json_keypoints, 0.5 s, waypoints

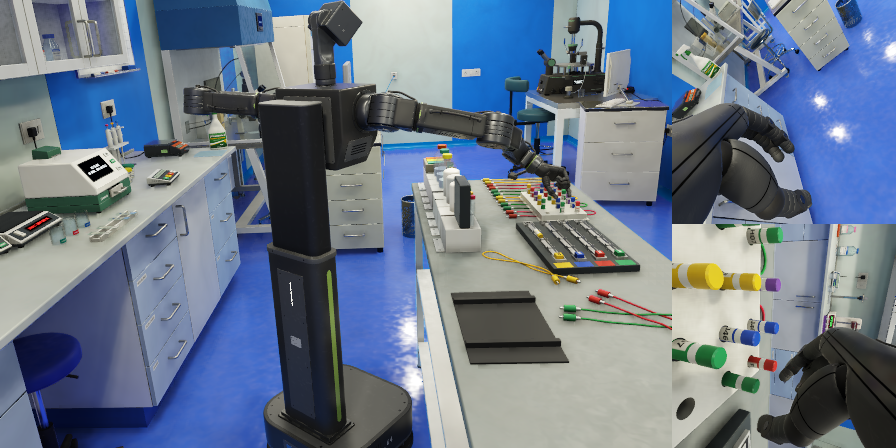R 540 -543 79, -37 -62 -70, 86 -51 0, 23, tips 12 15 104, 13 64 105, 6 37 62, -8 34 55, -18 33 50. L 282 533 204, 0 0 -100, -67 -74 0, 36, tips 13 -15 105, 20 -64 105, 6 -64 105, -8 -34 55, -18 -33 50. Base. Camera -1220 -1184 614, 69 64 -32, 66 -75 -6
{"right": {"points": [584.4, -469.5, 163.0, 521.5, -532.2, 79.5, 558.6, -554.4, 79.4], "thumb": [12.1, 14.6, 104.0], "index": [12.7, 64.3, 105.4], "middle": [5.6, 36.6, 62.0], "ring": [-8.0, 34.0, 55.0], "little": [-17.8, 32.7, 50.0]}, "left": {"points": [282.4, 532.1, 323.8, 263.0, 512.0, 203.8, 300.7, 553.3, 203.8], "thumb": [12.8, -15.1, 104.7], "index": [20.0, -63.6, 105.5], "middle": [5.7, -63.5, 105.2], "ring": [-8.2, -34.3, 54.9], "little": [-18.3, -33.1, 49.7]}, "base": [0.0, 0.0, 0.000]}

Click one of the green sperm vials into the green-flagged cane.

{"right": {"points": [589.6, -468.2, 150.2, 526.9, -533.3, 68.4, 564.1, -555.1, 68.5], "thumb": [12.2, 14.9, 104.1], "index": [12.7, 62.8, 105.5], "middle": [5.6, 36.4, 61.4], "ring": [-8.0, 34.0, 55.2], "little": [-17.9, 33.1, 49.8]}, "left": {"points": [281.5, 531.4, 324.2, 262.3, 511.5, 204.1, 300.0, 552.8, 204.2], "thumb": [12.6, -15.1, 104.9], "middle": [5.7, -64.4, 105.5], "ring": [-8.2, -34.3, 55.0], "little": [-18.1, -33.1, 49.7]}, "base": [-0.1, -0.1, 0.000]}
